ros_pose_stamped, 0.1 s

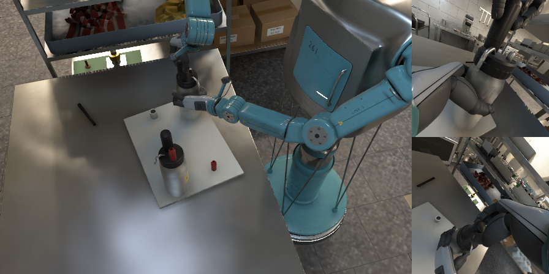R 449 -259 1093, 1 0 -100, 3 -100 0, 21, tips 16 28 124, 25 64 125, 6 63 125. L 430 -276 941, -17 -89 -43, -98 19 0, 71, tips 16 -8 125, 21 -99 126, 4 -90 126. Base. Camera 758 554 1888, -25 -53 -81, -89 46 -3
right_pose: {position: {x: 0.4489, y: -0.2588, z: 1.0933}, orientation: {x: 1.000, y: 0.013, z: 0.003, w: 0.002}}
right_gripper: {position: 0.0205}
right_thumb: {thumb_x: 0.0158, thumb_y: 0.0280, thumb_z: 0.1240}
right_index: {index_x: 0.0246, index_y: 0.0642, index_z: 0.1249}
right_middle: {middle_x: 0.0064, middle_y: 0.0628, middle_z: 0.1251}
left_pose: {position: {x: 0.4297, y: -0.2759, z: 0.9410}, orientation: {x: 0.540, y: -0.652, z: 0.340, w: 0.410}}
left_gripper: {position: 0.0714}
left_thumb: {thumb_x: 0.0158, thumb_y: -0.0078, thumb_z: 0.1245}
left_index: {index_x: 0.0214, index_y: -0.0989, index_z: 0.1259}
left_middle: {middle_x: 0.0044, middle_y: -0.0896, middle_z: 0.1265}
base: {forward: 0.0000, left: 0.0000, turn_left: 0.000}

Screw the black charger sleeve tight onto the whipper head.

right_pose: {position: {x: 0.4490, y: -0.2589, z: 1.0945}, orientation: {x: 0.999, y: -0.050, z: 0.002, w: 0.001}}
right_gripper: {position: 0.0057}
right_thumb: {thumb_x: 0.0183, thumb_y: 0.0479, thumb_z: 0.1175}
right_index: {index_x: 0.0225, index_y: 0.0528, index_z: 0.1211}
right_middle: {middle_x: 0.0059, middle_y: 0.0543, middle_z: 0.1216}
left_pose: {position: {x: 0.4302, y: -0.2750, z: 0.9378}, orientation: {x: 0.543, y: -0.652, z: 0.336, w: 0.408}}
left_gripper: {position: 0.0563}
left_thumb: {thumb_x: 0.0162, thumb_y: -0.0379, thumb_z: 0.1205}
left_index: {index_x: 0.0212, index_y: -0.0899, index_z: 0.1281}
left_middle: {middle_x: 0.0032, middle_y: -0.0768, middle_z: 0.1245}
base: {forward: 0.0000, left: -0.0002, turn_left: 0.000}
